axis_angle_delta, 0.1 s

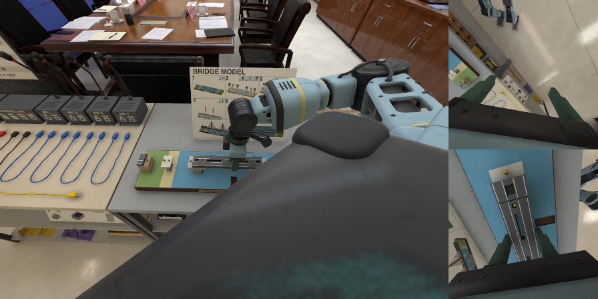R 384 -295 884, 4 4 -100, -77 64 0, 50. L 358 303 1181, 0 0 -100, 0 100 0, 110. Base. Head -38 51. Camera 124 -47 1392, 50 -39 -78, -61 -79 0

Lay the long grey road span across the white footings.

right position: 0.0 0.0 0.0; gripper: 6.4
left position: 0.0 0.0 0.0
base: 0.0 0.0 0.0
